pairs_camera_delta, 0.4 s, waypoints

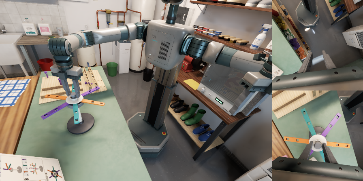R -344 21 677, -9 79 61, 99 15 -5, 44. L 413 84 491, -9 79 61, 99 4 9, 44. Base. Camera 1595, 10 -79 -60

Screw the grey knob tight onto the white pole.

R: position x=+0 y=+1 z=+0 rotation rx=+5.5 ry=-47.3 rz=-36.3 | L: position x=+0 y=+0 z=+0 rotation rx=+0.0 ry=+0.0 rz=+0.0 | base forward=+0 left=+0 turn_left=+0.0
